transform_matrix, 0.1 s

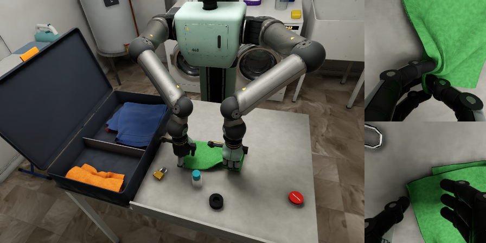R 572 14 49, -15 -1 -99, -99 -1 15, 42, tips 0 -31 145, 23 29 147, 0 29 147, -23 29 146. L 550 210 56, -11 0 -99, -99 3 11, 2, tips 0 9 144, 23 4 144, 0 -11 147, -23 4 143. Base. Camera 1106 271 853, -65 -30 -70, -32 94 -10
right matrix: 0.008 -0.989 -0.147 0.572 -1.000 -0.007 -0.008 0.014 0.007 0.147 -0.989 0.049; gripper: 0.042; thumb: 0.000 -0.031 0.145; index: 0.023 0.029 0.147; middle: 0.000 0.029 0.147; ring: -0.023 0.029 0.146
left matrix: -0.031 -0.994 -0.106 0.550 -1.000 0.031 0.003 0.210 0.000 0.106 -0.994 0.056; gripper: 0.002; thumb: 0.000 0.009 0.144; index: 0.023 0.004 0.144; middle: 0.000 -0.011 0.147; ring: -0.023 0.004 0.143
base: 0.000 0.000 0.000

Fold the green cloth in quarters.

right matrix: 0.008 -0.990 -0.140 0.572 -1.000 -0.007 -0.008 0.018 0.007 0.140 -0.990 0.045; thumb: 0.000 -0.032 0.144; middle: 0.000 0.030 0.146
left matrix: -0.032 -0.994 -0.106 0.550 -0.999 0.032 0.003 0.210 0.000 0.106 -0.994 0.056; gripper: 0.000; thumb: 0.000 -0.013 0.131; index: 0.023 0.012 0.140; middle: 0.000 0.005 0.140; ring: -0.023 0.009 0.140
